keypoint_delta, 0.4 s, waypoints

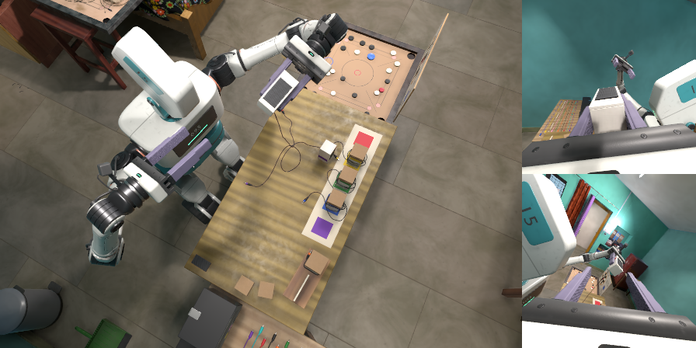R -213 757 348, 66 14 74, 71 -43 -55, 84. L -25 810 480, -64 9 -76, -74 -31 59, 49. Base. Camera 1416, -7 95 32, 100 7 0

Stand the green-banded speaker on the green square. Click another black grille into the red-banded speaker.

R500401497503475507492459507 L489408513538480460531478487 B500500500
